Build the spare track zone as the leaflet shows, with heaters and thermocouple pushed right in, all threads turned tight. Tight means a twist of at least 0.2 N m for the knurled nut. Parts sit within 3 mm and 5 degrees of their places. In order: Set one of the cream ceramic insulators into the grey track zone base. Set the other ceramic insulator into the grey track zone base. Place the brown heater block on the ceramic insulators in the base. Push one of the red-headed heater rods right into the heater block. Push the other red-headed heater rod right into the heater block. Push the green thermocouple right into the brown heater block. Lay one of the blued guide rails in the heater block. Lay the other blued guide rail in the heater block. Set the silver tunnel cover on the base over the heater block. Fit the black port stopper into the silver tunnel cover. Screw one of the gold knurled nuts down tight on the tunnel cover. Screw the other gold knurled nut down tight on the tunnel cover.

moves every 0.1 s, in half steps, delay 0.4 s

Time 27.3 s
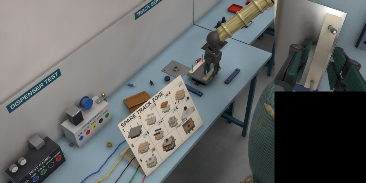C544 R572840624497600503575504434040e671712628

R420464473499510497540e425476486
R399482466499512497540e400484489
R397494465498512499540e396492489
R402496465498514499540e397494485
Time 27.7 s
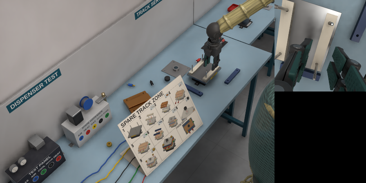C544 R570824623496600503574505433040e676706624

R401496467500514500528e399498481
R399498466500512500500e401504480
R397496465497512501500e404508479
R399496466497512501500e406510476
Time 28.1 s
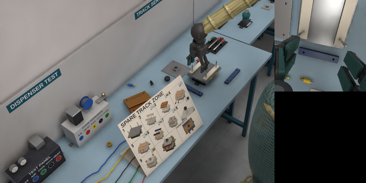C544 R551821617498600502569503428080e656703622

R401496467500512500500e409512473
R401498467500514500500e410516471
R399496466499514502500e413518468
R401496467499512502500e414520466
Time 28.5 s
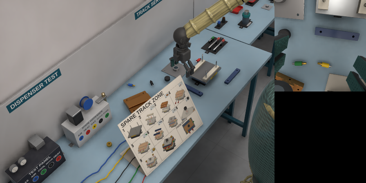C544 R527819610499600501560501420108e634703617

R405496469497512501500e417524465
R413498470500510500500e425524467
R425498476500510500500
R446498483
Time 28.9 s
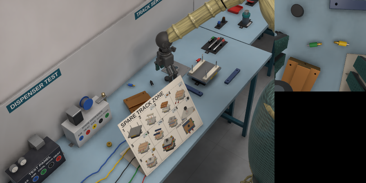C544 R505819603500600501552501415108e614706611

R467496490499504502500
R487498494
hold
hold
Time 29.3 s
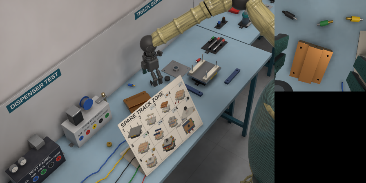C544 R487818597501600500545499411108e598712604

R487518494500500500462
R473538488
R455560478
R443570475502502501500e442556479
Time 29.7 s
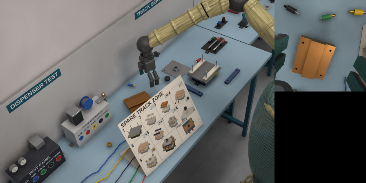C544 R484818596500600499544499410108e594713602

R440576471
R446574474
R461562480
R477552488499502502500
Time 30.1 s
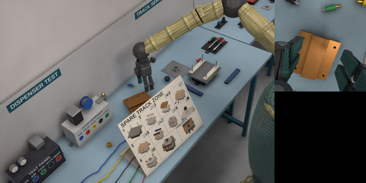C544 R477827593501600499544499410070e588718600

R489540495
R496532498
R498518499
R500504500502500501500
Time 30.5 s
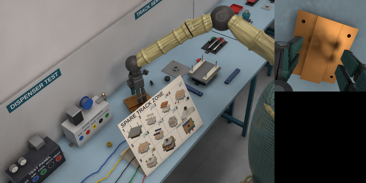C544 R468841589501600500544499410070e575731595

hold
R502498501500500500460
R500500500500500500460
R500500500500500500460
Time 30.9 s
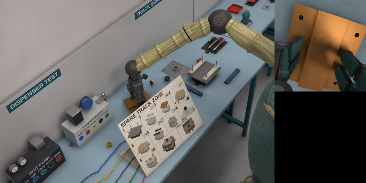C544 R466848588500600499543499410070e573736594

R500500500500500500460
R500500500500500500490
R500500500500500500490
R500500500500500500490
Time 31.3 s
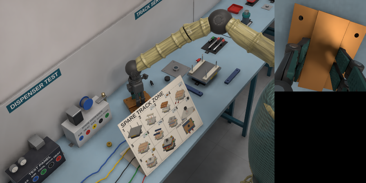C544 R466848588500600500543500410047e573735594

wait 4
R500478500e507492505
R505454502e515476506
R522430510500498500500e534454513
R546412516500494500500e551438523
R568420528500494500500
R582436536500492500500
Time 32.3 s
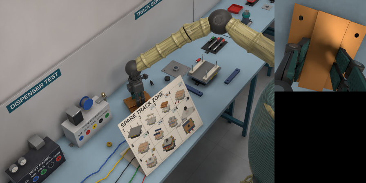C544 R466847588501600500543500410048e573735594

R590448538500490500500
R592446539500492500500e588450543
R590444538500492500500
R592446539500490500500
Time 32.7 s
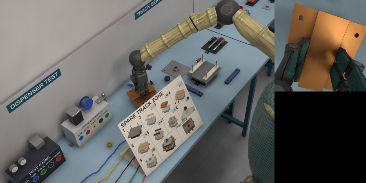C544 R475833592500600500546500411048e583724599

R592448539500490500500
R594452539500492500500e595468531
R594454539501492498500e597476532
R596460540501490498500e597478528
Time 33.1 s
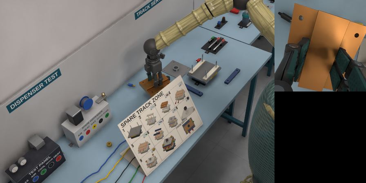C544 R494823600500600500552500414048e602712607

R596464540498490499500e599478524
R599470539498490499500e601484523
R600474540500492500500e602488521
R600478542500492500500e601494519
